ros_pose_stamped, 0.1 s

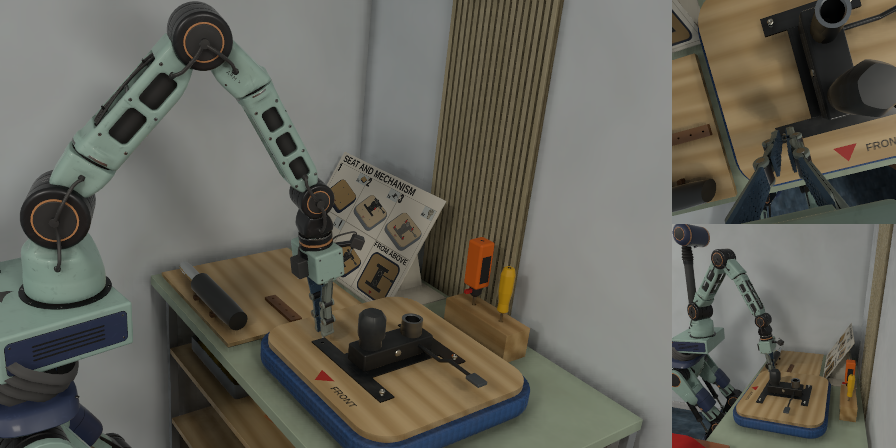R 474 -163 822, 16 -2 -99, -13 -99 0, 10. Base. Camera -390 -1142 1563, 62 69 -37, 76 -65 6
pose: {position: {x: 0.4737, y: -0.1630, z: 0.8217}, orientation: {x: 0.994, y: -0.067, z: 0.081, w: 0.003}}
gripper: {position: 0.0098}
base: {forward: 0.0000, left: 0.0000, turn_left: 0.000}

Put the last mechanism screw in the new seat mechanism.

pose: {position: {x: 0.4731, y: -0.1638, z: 0.8127}, orientation: {x: 0.994, y: -0.067, z: 0.081, w: 0.003}}
gripper: {position: 0.0000}
base: {forward: -0.0002, left: 0.0001, turn_left: 0.000}
